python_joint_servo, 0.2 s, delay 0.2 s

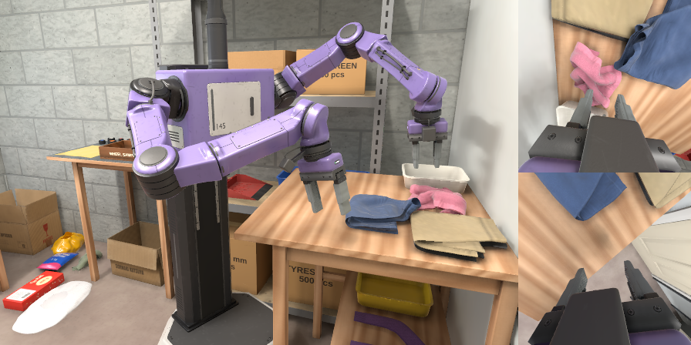R joints 60 26 117 104 -84 -117 15, 506 -36 89, 23 13 -96, 97 -1 23, 70. L joints 135 32 22 88 -34 -75 -13, 562 334 136, 3 16 -99, -86 -50 -10, 42. Torso joints 708. Base. Camera 958 -671 393, -71 65 -28, 68 74 -1
right.servo_j([1.044, 0.455, 2.050, 1.813, -1.462, -2.050, 0.259])
right.gripper.move(0.070)
left.servo_j([2.363, 0.554, 0.392, 1.534, -0.589, -1.301, -0.235])
left.gripper.move(0.042)
torso.move(0.708)
base.move(0.000, 0.000, 0.000)

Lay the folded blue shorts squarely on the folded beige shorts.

right.servo_j([1.047, 0.457, 2.048, 1.823, -1.459, -2.052, 0.268])
left.servo_j([2.380, 0.560, 0.386, 1.553, -0.594, -1.298, -0.229])
base.move(0.042, 0.003, 0.154)
